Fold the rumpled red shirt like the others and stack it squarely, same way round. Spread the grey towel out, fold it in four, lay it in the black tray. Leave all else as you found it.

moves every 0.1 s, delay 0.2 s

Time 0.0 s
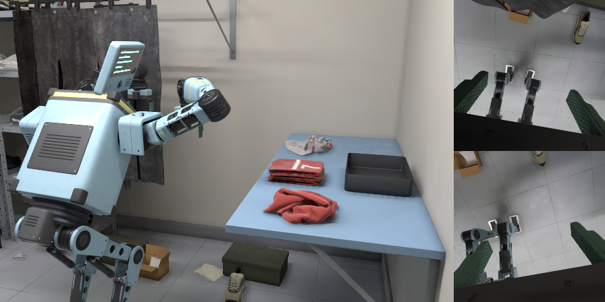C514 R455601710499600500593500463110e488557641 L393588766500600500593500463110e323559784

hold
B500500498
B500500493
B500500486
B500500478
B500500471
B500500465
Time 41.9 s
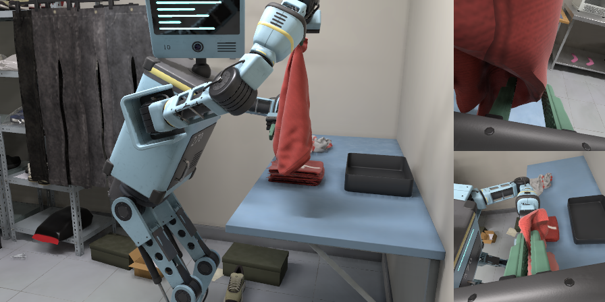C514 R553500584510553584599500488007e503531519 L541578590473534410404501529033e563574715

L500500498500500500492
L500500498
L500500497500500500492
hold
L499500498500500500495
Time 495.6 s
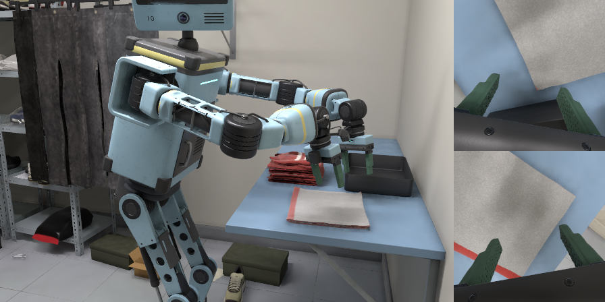C514 R578607563528596499548485413081e508558510 L613610597514599492442514581081e561549663

R487497517503514499504 L497495489503515497505
R487498517502514499500 L498495489503515497500e499493491
R487498517502514498504 L498495489504515496504
R487498516503514498500 L497495488504515496500
R487498516503513499505e504503507 L497496488503515496505
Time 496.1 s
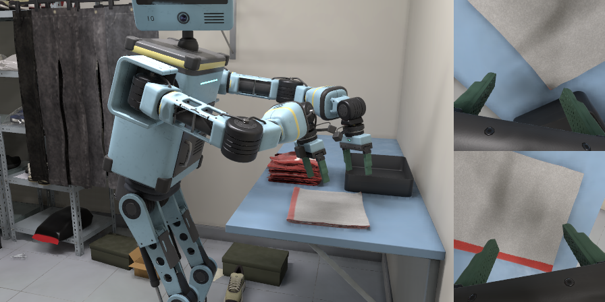C514 R572606571530595496525488404094e509560512 L611607591517598494465511593094e560546659

R489498517503513498500e505502509 L497497488503515496500
R489498518503514498504 L497497487503515496504
R488499517503514499500 L497496487503516496500
R489499517504513498505 L497497487503516496505
R489499518504513498500 L497498487503516495500
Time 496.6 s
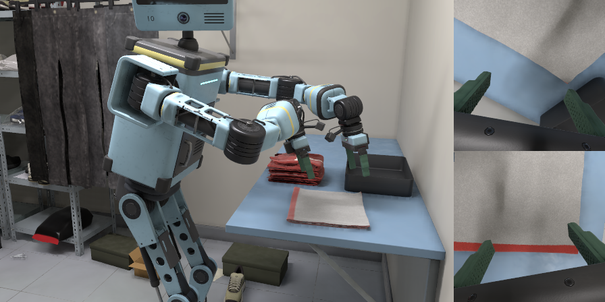C514 R564605581531595493496494400103e511564518 L610605584524597495498506600103e559544654

R490499516503513498500 L498499487503516495500
R492499514502510498500 L498499489503513496500
R495500510502507499500 L498499492502509497500
R497500505501504499500 L499499496501505499500
hold
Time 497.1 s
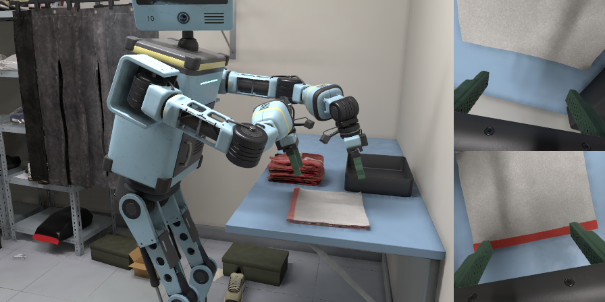C514 R560604589533594491475499403108e512568524 L608604577530595493524500597108e558544650

hold
hold
hold
R501505499 L500505500500500500497
R501510498500499501489 L500511499499500500488
R502516497 L499517498499499500500
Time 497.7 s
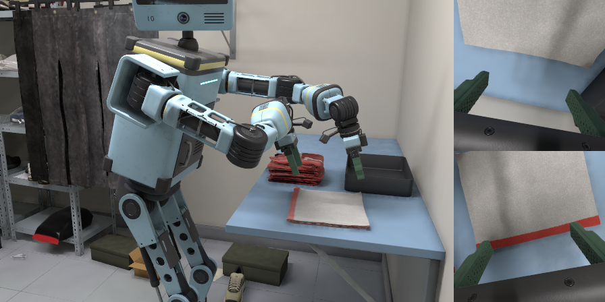C514 R560605589534594491474500403108e512568524 L608605577529595493525500597105e558544650

R502519496501499500489 L499521498500499500492
R501522496 L499523499e497509495
R501522496500499500491 L500522499500499499491e497508495
R501522498 L500523499
R501521498500499500491e496505498 L500524499500500500491
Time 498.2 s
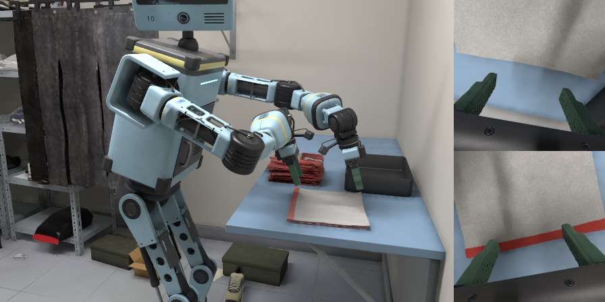C514 R560616587533594492476500403079e509573523 L608616576530595493524500597079e557549648

R500522498 L500523499
R501521499500500500495 L500522499500500500495
R500522500 L499523500
R500521500 L500522500499500499497
R500517500 L500518501
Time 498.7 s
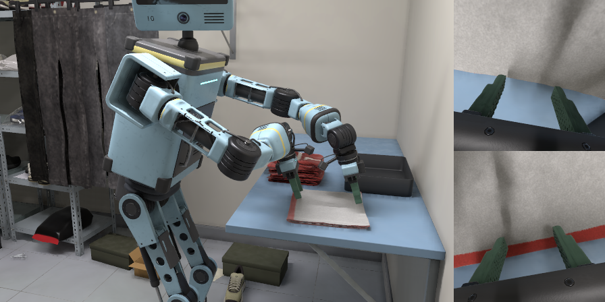C514 R561627586533594492476500403065e507577523 L608629576530595493524500597065e554556644

R500512500500499500500 L500512500500500500500
L500507500
R500502500500500500497
R500500500
hold
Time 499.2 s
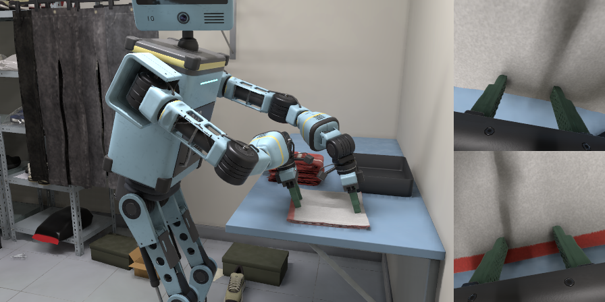C514 R561633586533594492477500403062e506579524 L608634576530595492524500597062e552560643

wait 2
R500501500 L500501500
L501502500
R501502500 L501504500
L501504500
R500501500500500500494 L501504500500500500493
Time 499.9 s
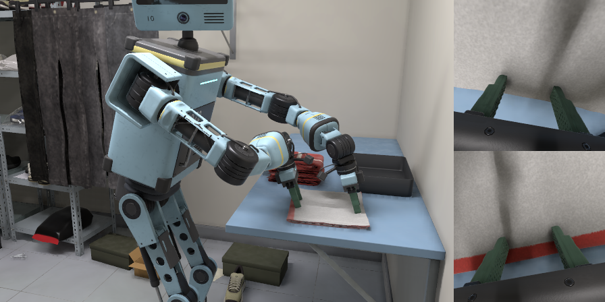C514 R561633586533594492477500403062e505579524 L608635576530595492524500597062e552560642

R501501500
R501502499 L501504500
R501502499
R501502499500500500493 L501505500500500500494
hold
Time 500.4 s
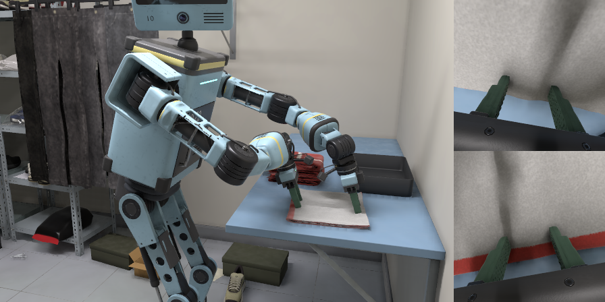C514 R561634586533594492477500403056e505580524 L608635576530595492524500597055e551560642

L500504500
hold
R501502499500500500494 L500504501500500501493
hold
L501505501
hold
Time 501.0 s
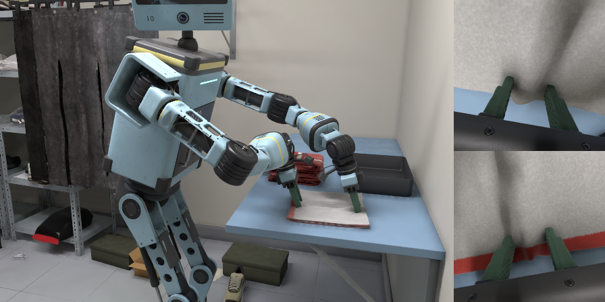C514 R561634586533594492477500403043e505580524 L608635576530595492524500597043e551560642

R501503500500500500493 L500504500500500500494
hold
hold
R501502499 L500505501
R501502499500500500494 L501505501500500501493
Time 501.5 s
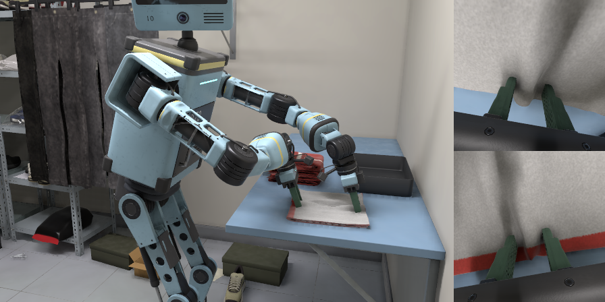C514 R561634586533594492477500403036e505580524 L608635576531595492524500597037e551560642

hold
L500505500
hold
R501503500500500501493 L500504500500499500493
hold
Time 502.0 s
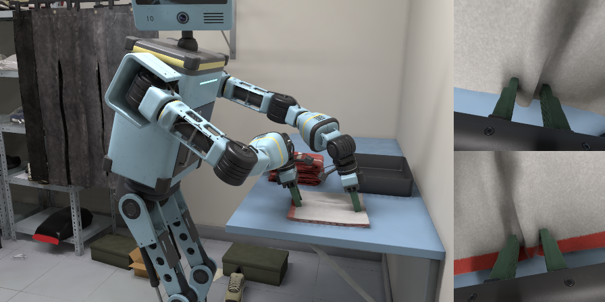C514 R561634586534594492477500403031e505580524 L608635576530595492524500597031e551560641

L500505500
hold
R500502499500500500494 L500505500500501500493
hold
R500503499
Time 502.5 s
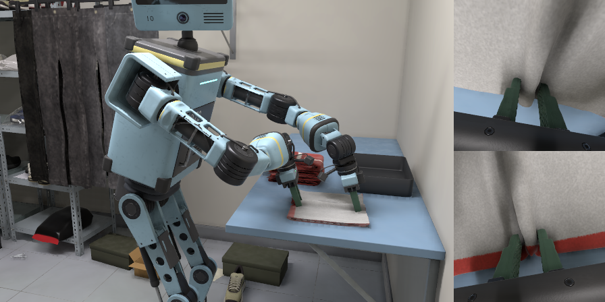C514 R561634586533594492477500403019e505580524 L608635576531595493524500597019e551560641

L500505501
R501503500500500501493 L500505501500500501492
hold
hold
hold
R500503499500500500493 L500505501500500500492
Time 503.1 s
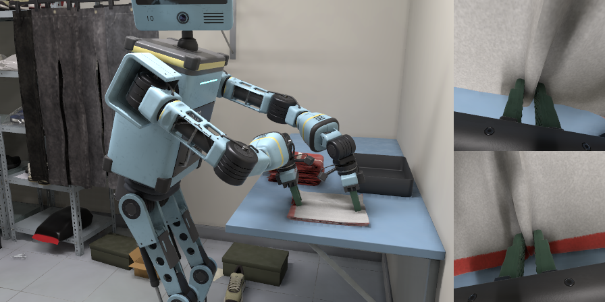C514 R561634586533594492477500403015e505580524 L608635576530595492524500597016e551560641

hold
hold
hold
R500503500500501500494 L500505500500500501493
hold
R500503500500500501495
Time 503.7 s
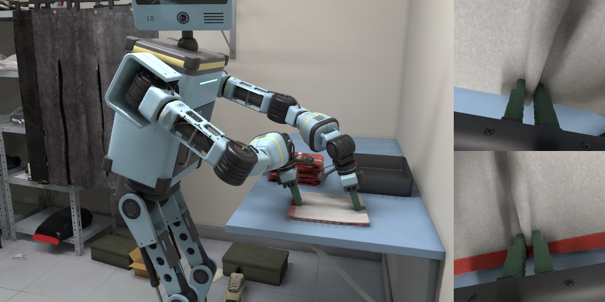C514 R561634586533594492477500403010e505580524 L608635576531595492524500597013e551560642

R500504500500499501495
R500504500500500501495
hold
hold
R500499499 L500502501
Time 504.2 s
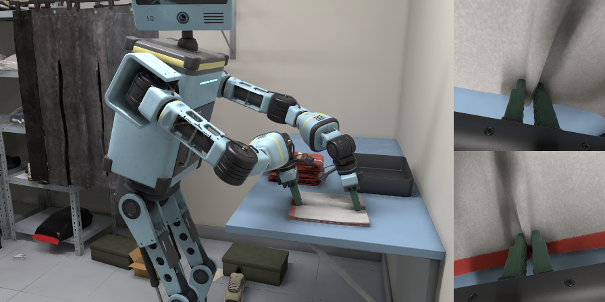C514 R561634586533594492476500403009e505580524 L608635576530595492524500597013e551560642

R500495499 L500497501
R500489500 L500490501
R500483500 L500484501
R500481500500501499500 L500481500
R500482500 L500483500
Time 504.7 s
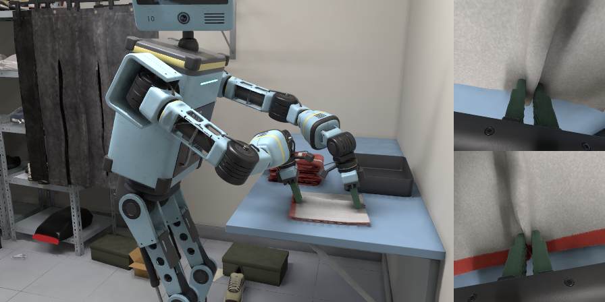C514 R561629586533594492477500403009e506578523 L608631576530595492524501597012e553558644

R500483500 L500483500
R500482499 L500482501
R500482500 L500482500
R500482500500501501500e505490498 L500482500
R500482500e505489498 L500483500
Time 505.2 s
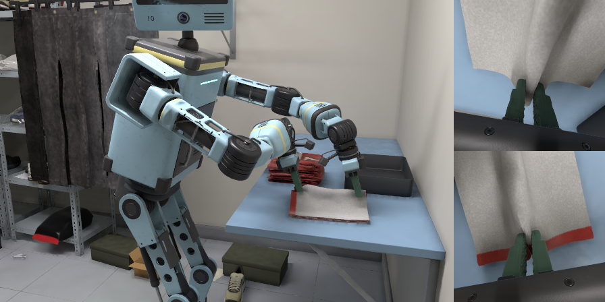C514 R561619586533594492476500403009e508575523 L609620576530595492524500597012e556553647

R500482500 L500482501501500500500
R500483500 L500482500
R499483500 L500483500
R500482500 L500482500
R500481500 L500482501
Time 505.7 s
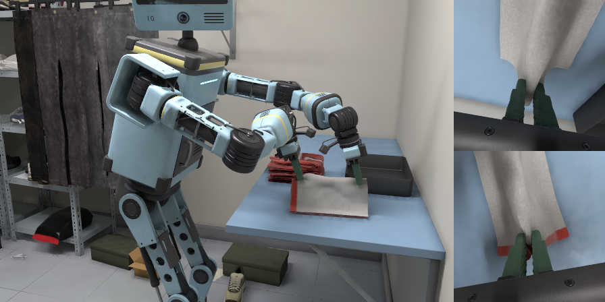C514 R561609586533594492475500403009e510570522 L609610576530595493524500597012e557548648

R500482500 L500482501
R500483500 L500482500e502487502
R500482500500499500500e504488498 L500482500
R500483500e505483496 L500483500
R500486500e505482496 L500486500
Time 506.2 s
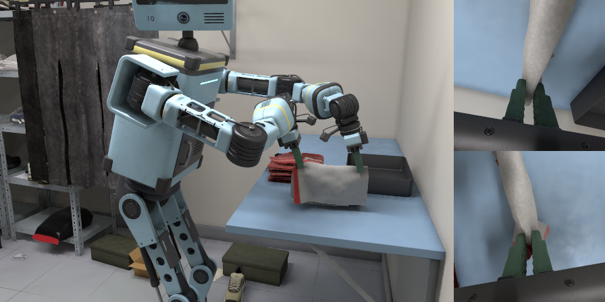C514 R561599586533594492476500403009e513565522 L609600576530595493524500597012e558542649

R500491500e503487497 L500491500
R500495500e501493498 L500495500
R500498500
hold
hold
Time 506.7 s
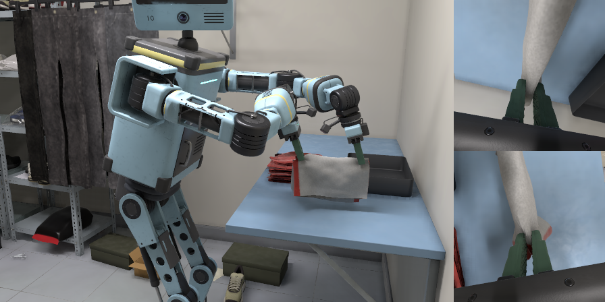C514 R561594586533594492476500403009e514559521 L609596576530595493524500597012e558539649

hold
R500500500
hold
hold
hold
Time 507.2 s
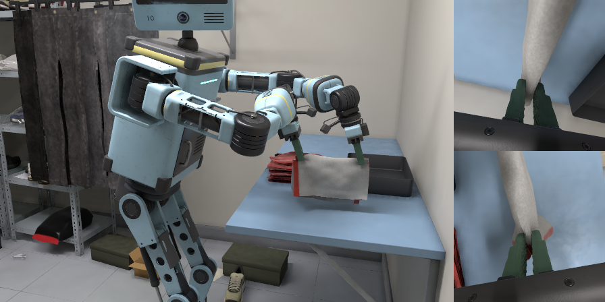C514 R561594586533594492476500403009e514559521 L609596576530595493524500597012e558539649

hold
hold
hold
hold
hold
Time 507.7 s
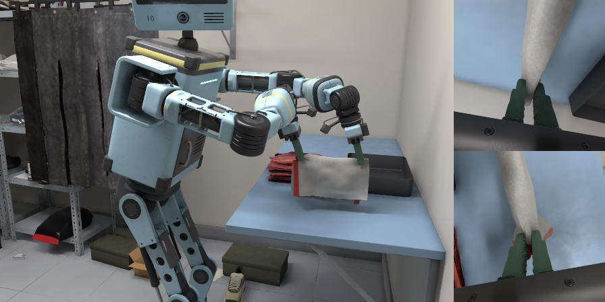C514 R561594586533594492476500403009e514559521 L609596576530595493524500597012e558539649

hold
hold
hold
hold
hold
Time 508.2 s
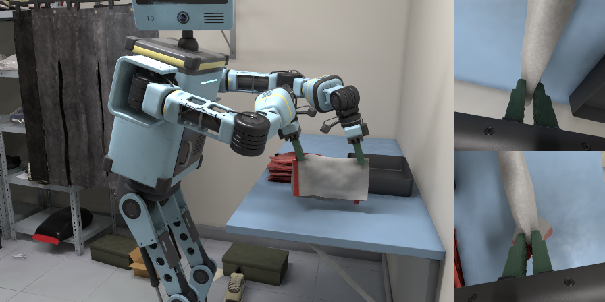C514 R561594586533594492476500403009e514559521 L609596576530595493524500597012e558539649

hold
hold
hold
hold
hold
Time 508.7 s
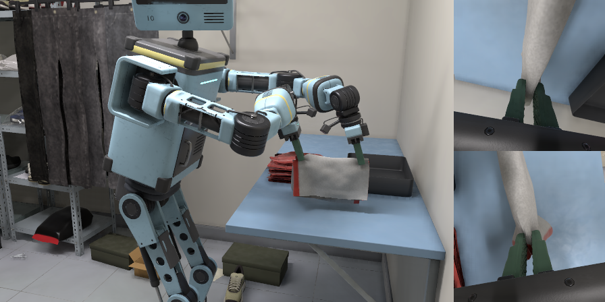C514 R561594586533594492476500403009e514559521 L609596576530595493524500597012e558539649

hold
hold
R501497498500497500500 L501496502499497500500
R501492495500494500500 L502491505499494500500
R502488493500491500500 L504487508500490500500
R503486492500488500500 L505485511500488500500
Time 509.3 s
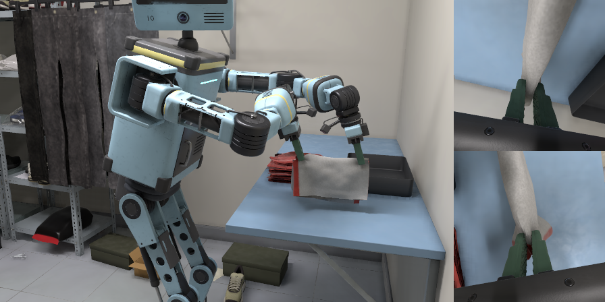C514 R561593585533594493479500402009e514558520 L609595577530595493521500598012e559538650

R505485492500487500500 L506484512499487500500
R506486492499487500500 L507485513499487500500
R507487493499487500500 L507486514500487500500
R508486493499487500500 L508486515499487500500
R509487494499487500500 L507487515499488500500
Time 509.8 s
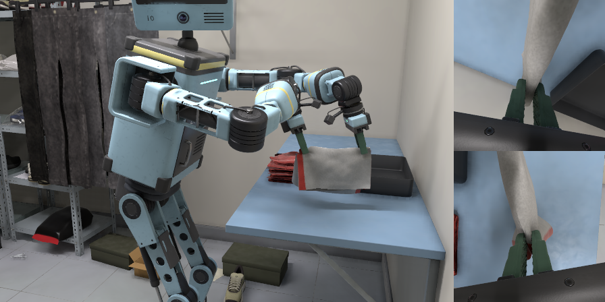C514 R564586581534594500501499400009e512553514 L612587583531595499498501600012e559534652

R511488494498487500500 L507488515499488500500
R511489494498487500500 L507489516498487500500
R512490495498487500500 L507489516498487500500
R513491496498487499500 L506491516498487499500
R513491497498487499500 L506491516498487499500
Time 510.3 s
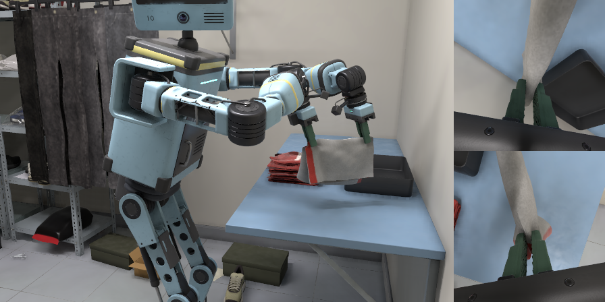C514 R569579578534594506526497403009e512549512 L616580592531595504474504596012e560531656

R514492497497488499500 L506492517498488499500
R515493498497488499500 L507493517498488499500
R515495498497487499500 L506495517498488499500e502495510
R516496498498487498500 L506496517498487499495e501495511
R516497499497487498500 L505497516497487498495
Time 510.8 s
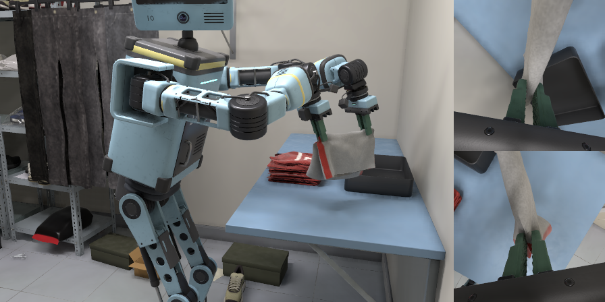C514 R577575576534594510548492412009e513545513 L619576601531595508452509587011e561529662

R517498500497487498500 L505498517497488498495
R518499501497488498500 L505499517498488498500
R518499501497488498500 L506500517498487498500
R518499501497488497500 L505500516498487497500
R519500502497488497500 L505500517497487497500
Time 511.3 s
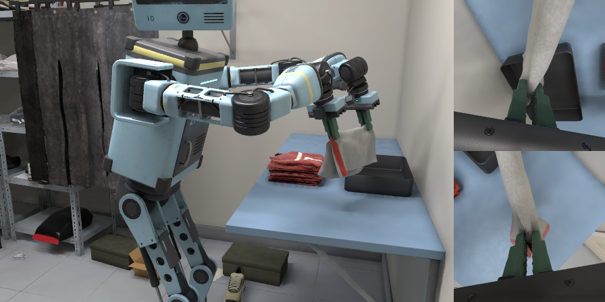C514 R587573576534593513566486427009e516543517 L622574610532594511433515573009e562529669

R520500503497487497500 L505500517497488497500
R520500503497487497500 L505500517497488497500
R520500503497488496500 L505500516498488496500
R521500504497488496500 L504500516498487496500
R521500505497488496500 L504499516498487496500
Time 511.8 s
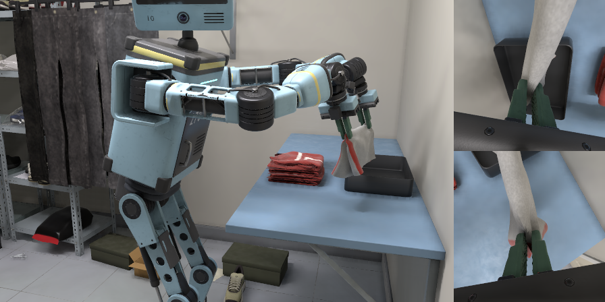C514 R597573578536592517581479445009e519542524 L625574619535593513419522555009e563530676

R521500506497488495500 L505499516498488496500
R521500506497489495500 L505500516498488495500e500498511
R521500505498489496500 L504500515498488495500e499498511
R517500505498491496500 L503500512499490496500
R513499503498494496500 L502499509499493497500
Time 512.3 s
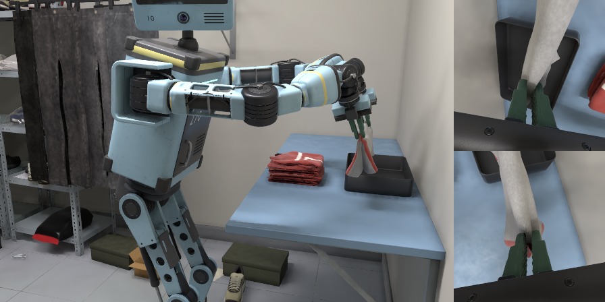C514 R609574581539590522589470465009e522540534 L627574627539590518411531534008e563530681

R506501501499497498500 L501501505
R502500499
hold
hold
hold
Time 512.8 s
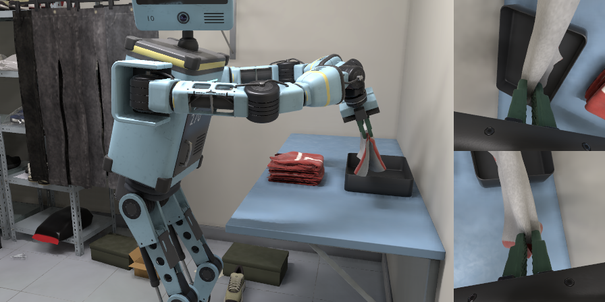C514 R614573583541588524590466473009e523540537 L628574630540589520410534527008e562530683

hold
B500502500
B501507500
B502514500
L501501502500499500500 B503522500
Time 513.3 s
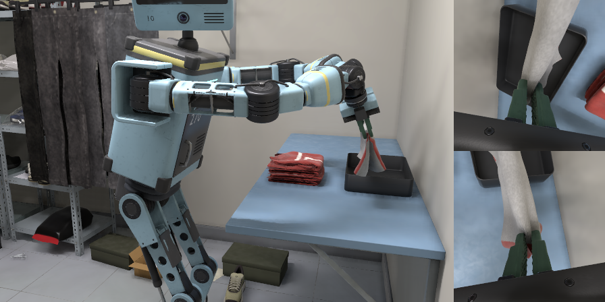C514 R614573583541588524590466473009e524540538 L628574630540589520410534527008e563530684

B504528500
B504530500
B504530501
L500499500 B504528501
B504524500
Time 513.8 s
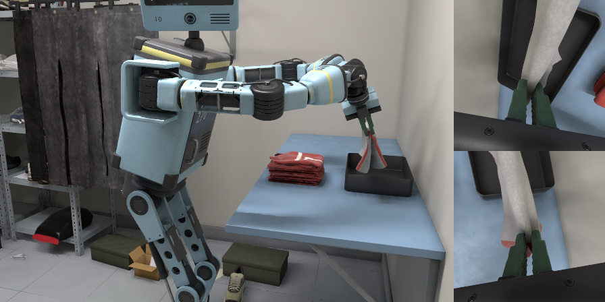C514 R619573594541588524590466473009e528540548 L633575641540589520410534526008e568530694

B503518500
B501510500
hold
R498499496500500500500
B500501500
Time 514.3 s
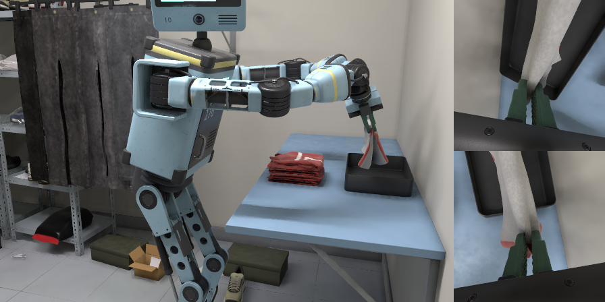C514 R624574606540588524590466473009e534540559 L639575653540590520410534526008e573530705

B501503500
B501504500
B501505500
B501506500
B501506500
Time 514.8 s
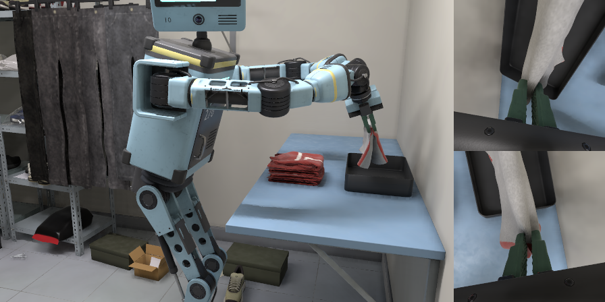C514 R625573606540588524590466473009e534540560 L639575653540589520410534526008e573530706

B501506500
B501507500
B501508500
B501509500
B501510500
